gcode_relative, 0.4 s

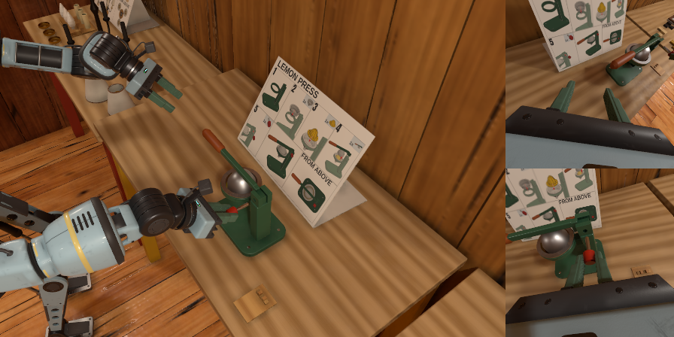R 655 -470 174, 76 24 -60, 30 -95 0, 20. L 603 -87 227, 66 -38 -65, -49 -87 1, 54. Base. Camera 537 -1047 927, 20 66 -72, 95 -30 0

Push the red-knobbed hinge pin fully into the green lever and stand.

T1 G91 G1 X13.7 Y5.4 Z-0.6 A0.1 B0.5 C0.5 S0.2
